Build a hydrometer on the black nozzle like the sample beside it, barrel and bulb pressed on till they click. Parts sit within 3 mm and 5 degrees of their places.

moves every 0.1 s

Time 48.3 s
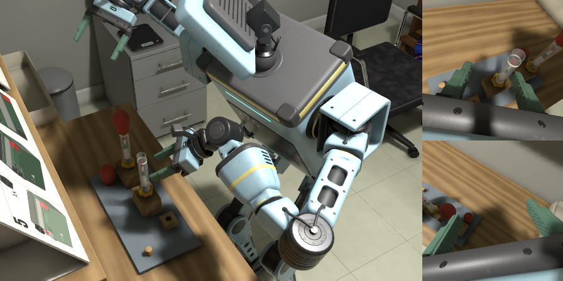C542 R422680533453566441412468534100e443685632 L465725470419558505505499600062e549711406

R487531484509513491500 L515526470500490502500
R488530485509513491500 L513523474500492502500
R488530486509513491500 L510518481
R489529486508512490500 L508512488
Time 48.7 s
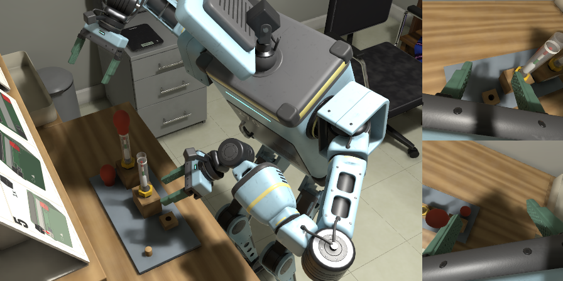C542 R417693527454579461416474548100e441672624 L470734460417556497496499600062e562719403

R489530487508512490500e492479473 L504506494500499500500
R489531488508512489500
R490531488508512489500
R491530487507512489500
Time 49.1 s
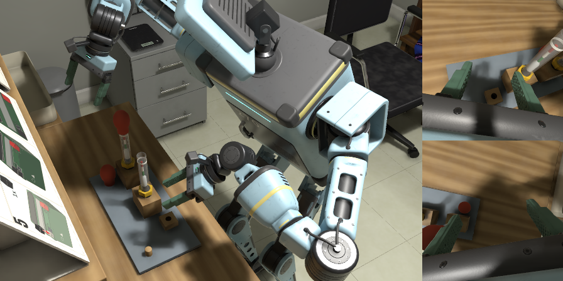C542 R412707522462590479422481560100e438663612 L471735459417556497495499600062e564721403

R492532487507512488500
R492532487506511488500 L500500499
R493534486506511488500
R494534485506511487500 L500500500
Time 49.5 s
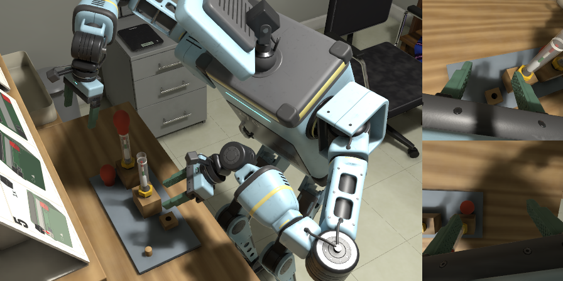C542 R409721516477597494431488572100e434660597 L471735459417556496495499600062e564720402

R497536483505511487500e486508464
R501537481504511487500
R509538479504511486500
R518537477504510486500e489516465
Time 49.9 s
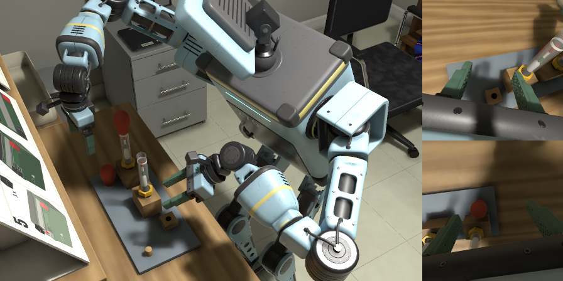C542 R411738508498600504443496582100e428663581 L471735459417556497495499600062e564720403

R526534481503509488500e488523475
R528530487502507490500e491520484
R520525494501504494500e494515491
R509520498e497508496
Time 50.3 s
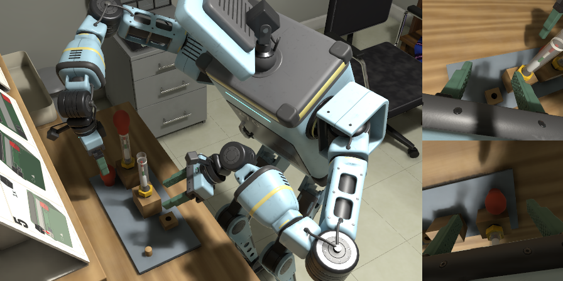C542 R421750503511599507450500586100e424672572 L471735459417556497495499600062e564721403

R503512500
hold
hold
hold
R502511505
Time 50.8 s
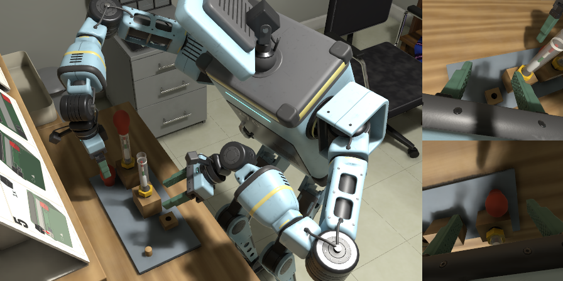C542 R421752503510599506450500586100e424672571 L471735459417556497495499600062e564721402

R504523509
R505528508500501500500
R503526504
R502521501
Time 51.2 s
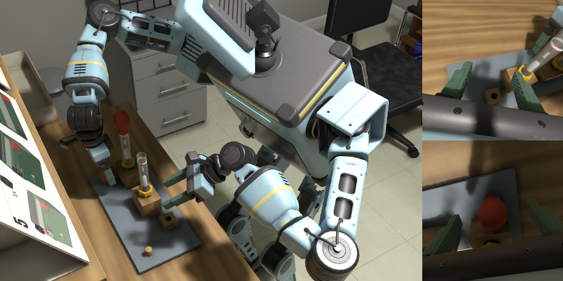C542 R423764506510599506450500587100e423676572 L471735459417556497495499600062e564721402

R502515501
R501508500
hold
R500500500
hold
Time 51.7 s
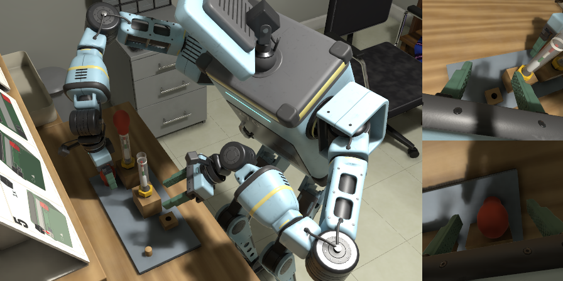C542 R424767506510599506450500587100e422678571 L471735459417556497495499600062e564721402

R500500500500500500460
R500500500500500500460
R500500500500500500460
R500500500500500500460
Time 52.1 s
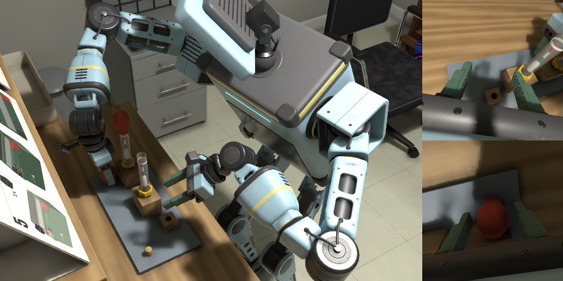C542 R423767506510599506450500587058e422678571 L471735459417556497495499600062e564721402

R500500500500500500460
R500500500500500500460
R500500500500500500490
R500500500500500500490
R500498500500500500490e499502503
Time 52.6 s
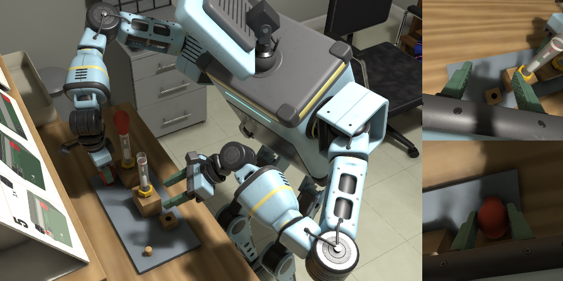C542 R423767506510599506450500587044e422678571 L471735459417556497495499600062e564721402

R499486499e501496505
R497472498e503490506
R494458497500499501500
R492450495499497501500
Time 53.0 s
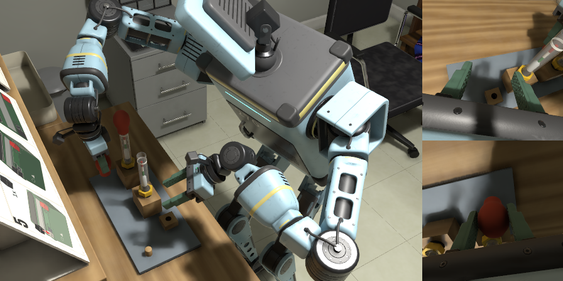C542 R421753505509599506449500586044e423674573 L471735459417556497495499600062e564720403

R489447493498492502500
R489447491498487504500e508483502
R494448490497484505500
R502449490496483505500
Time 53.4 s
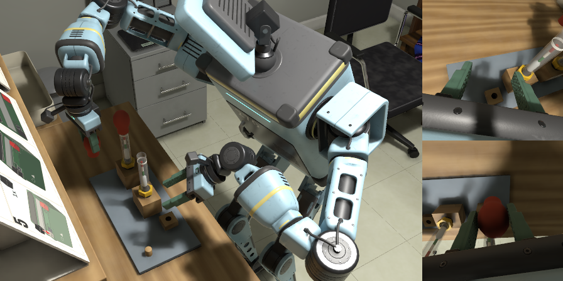C542 R418730501503600503433500574044e427666575 L471735459417556497495499600062e564721402

R514453490495482505500
R524461489495482505500
R534468487494483504500e508486501
R541474485494483504500e507488499
